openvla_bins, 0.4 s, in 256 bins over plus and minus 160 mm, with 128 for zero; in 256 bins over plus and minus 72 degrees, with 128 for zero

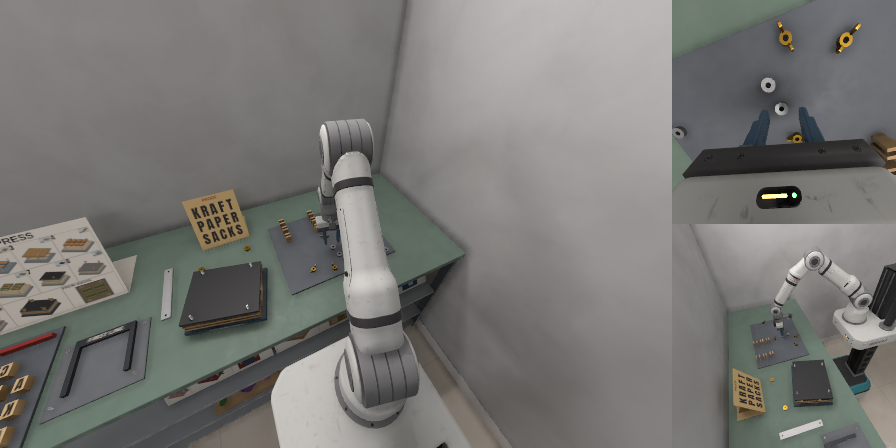R -18 68 941, 4 78 63, -98 17 -14, 42. Base. Camera 1644, 0 -70 -71

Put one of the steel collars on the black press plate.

129 129 131 128 128 130 97 128 128 128
